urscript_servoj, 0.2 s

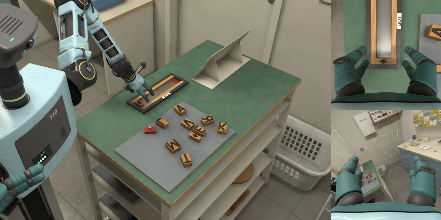R joints 27 53 42 128 -70 82 -70, 367 -274 551, 66 74 -10, 68 -65 -34, 112, tips 19 -66 131, 19 66 131, -19 66 131, -19 -66 131. L joints 37 140 -104 132 -153 24 25, 112 594 81, 16 43 -89, 94 -35 0, 79, tips 18 48 131, 19 -48 131, -19 -49 131, -19 48 131. Torso joints 781. Base. Camera 659 -486 1032, -28 70 -66, 93 37 0
servoj([0.4777, 0.9240, 0.7251, 2.2301, -1.2154, 1.4306, -1.2294]) # right
rq_move(0) # right
set_thumb([0.019, -0.066, 0.131]) # right
set_index([0.019, 0.066, 0.131]) # right
set_middle([-0.019, 0.066, 0.131]) # right
set_ring([-0.019, -0.066, 0.131]) # right
servoj([0.6503, 2.4364, -1.8235, 2.2977, -2.6752, 0.4240, 0.4318]) # left
rq_move(74) # left
set_thumb([0.018, 0.048, 0.131]) # left
set_index([0.019, -0.048, 0.131]) # left
set_middle([-0.019, -0.049, 0.131]) # left
set_ring([-0.019, 0.048, 0.131]) # left
set_torso([0.781])
set_base([0.000, 0.000, 0.0000])

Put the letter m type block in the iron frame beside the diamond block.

servoj([0.4786, 0.9254, 0.7224, 2.2295, -1.2151, 1.4293, -1.2296]) # right
servoj([0.5124, 2.3652, -1.5808, 2.2810, -2.4829, 0.4647, 0.3858]) # left
rq_move(73) # left
set_base([0.000, 0.000, -0.0002])
